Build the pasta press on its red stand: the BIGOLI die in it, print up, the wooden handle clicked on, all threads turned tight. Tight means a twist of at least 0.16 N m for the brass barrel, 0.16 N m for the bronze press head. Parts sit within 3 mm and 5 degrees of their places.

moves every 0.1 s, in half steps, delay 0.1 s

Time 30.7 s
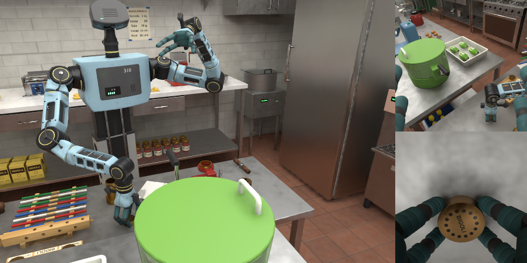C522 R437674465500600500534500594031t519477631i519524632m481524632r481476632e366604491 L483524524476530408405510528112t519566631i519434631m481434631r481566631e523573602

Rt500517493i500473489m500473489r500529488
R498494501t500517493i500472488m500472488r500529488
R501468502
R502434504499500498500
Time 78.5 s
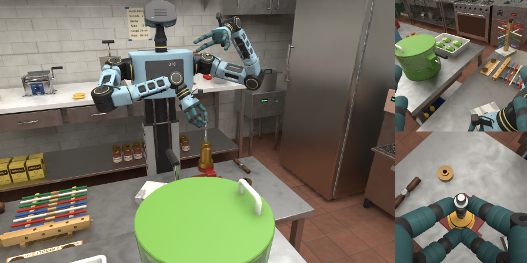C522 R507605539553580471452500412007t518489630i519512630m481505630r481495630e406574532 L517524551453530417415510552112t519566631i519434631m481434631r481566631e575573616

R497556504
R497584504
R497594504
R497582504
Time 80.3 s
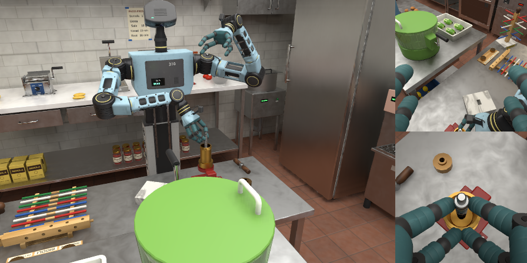C522 R507624540553580471452500412012t518487630i519514631m481507630r481493630e404583534 L521529548459546421410493543092t519554631i519446631m481446631r481554631e575569616

R496496500t500487500i500510500m500514500r500486500 L557638467587426534500t500489500i500511500m500511500r500489500
R484474508t500492501i500506501m500512501r500488501 L558650468576420535500t500495500i500510500m500510500r500490500
R466448513501502502500t500499501r500493501 L556656469566418534500t500495500i500504500m500504500r500495500
R437424500503508505500 L553658473557418534500i500504500m500504500r500496500e498536519
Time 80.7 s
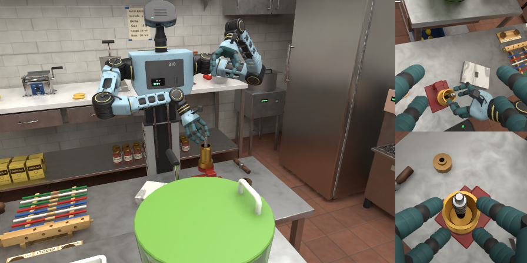C522 R506622540553580471452500412032t518475630i519523631m481520631r481480631e404582534 L530551543474573436406465498069t519542631i519457631m481457631r481543631e576567617

R410416478506518508500m500502500 L549660473551418530500t500492500i500510500m500510500r500490500e496544518
R386428453510530511500 L547662474544418529500t500499500i500502500m500502500r500498500e493548517
R367448433512540510500r500499500 L545664473541418528500t500493499i500511499m500511499r500489499
R357474422510546511500 L544664476538420526500t500502500i500497500m500497500r500503500
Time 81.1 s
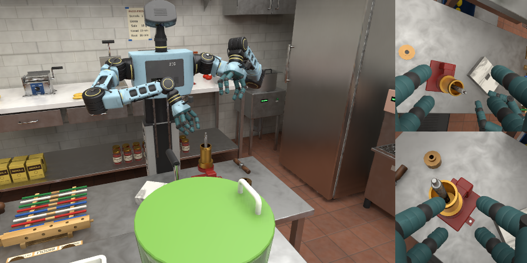C522 R493611536548582469444501417029t518477631i519523631m481523631r481478631e396577532 L539576539485585450425457449058t519537631i519463631m481463631r481537631e576573620

R353496418509548509500 L542664476535420525500i500497500m500497500
R355520417506548508500 L540666477533422521500
R358542420503548505500 L540666477534422519500t500502500
R364566423501544506500 L537668476534426514500
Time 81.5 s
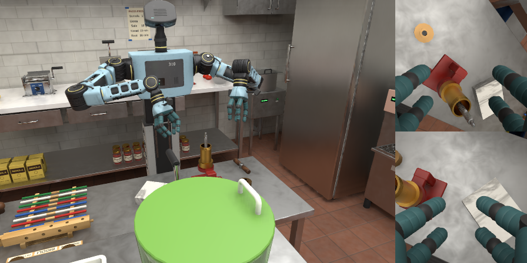C522 R472610523536585463425502433029t518477631i519523631m481523631r481477631e379573535 L546601535491592463460462416061t519539631i519461631m481461631r481539631e574580622

R375580431500538504500 L536668477535428511500
R397584443498528505500 L532670479534430510500
R421576459499520503500 L530670480534434505500
R452552475 L528670484535438502500
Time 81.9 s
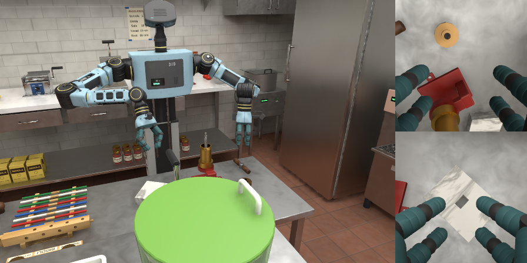C522 R453622512526586457414501449029t518477631i519523631m481523631r481477631e364574543 L552628532496598479498479402062t519539631i519461631m481461631r481539631e570587618

R474528489 L524664486533444499500
L519644488528454497500
L513618491522466495500
L506576495
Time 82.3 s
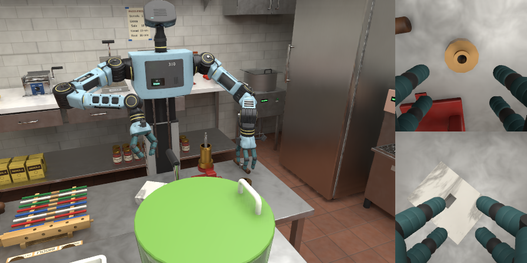C522 R449627510525586456412501452029t518477631i519523631m481523631r481477631e360574546 L556652530498600496526497404062t519539631i519461631m481461631r481539631e562594609

L502540499505490497500
hold
hold
hold
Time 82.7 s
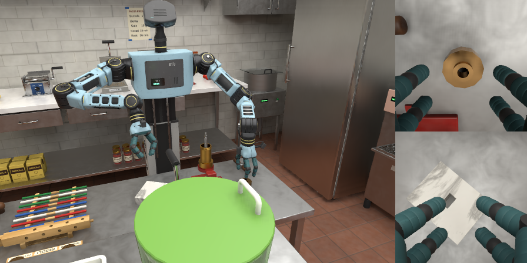C522 R449627510525586456412501452029t518477631i519523631m481523631r481477631e360574546 L556660529500600500533500405062t519539631i519461631m481461631r481539631e558596605

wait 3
R501500502
R502500504 L499496503
hold
hold
